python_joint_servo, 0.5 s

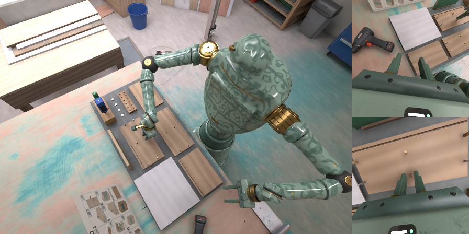R joints 81 39 -104 94 81 -74 92, 518 -206 65, 26 -3 -96, -8 -100 1, 20. L joints -31 81 32 130 101 -60 10, 407 324 246, 49 -41 -77, -64 -77 1, 45. Torso joints 371. Base. Camera 665 216 1183, -30 -33 -89, -78 62 4
right.servo_j([1.415, 0.675, -1.817, 1.649, 1.411, -1.294, 1.603])
right.gripper.move(0.020)
left.servo_j([-0.545, 1.408, 0.551, 2.277, 1.763, -1.042, 0.173])
left.gripper.move(0.045)
torso.move(0.371)
base.move(0.000, 0.000, 0.000)

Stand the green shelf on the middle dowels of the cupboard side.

right.servo_j([1.477, 0.702, -1.800, 1.709, 1.486, -1.364, 1.622])
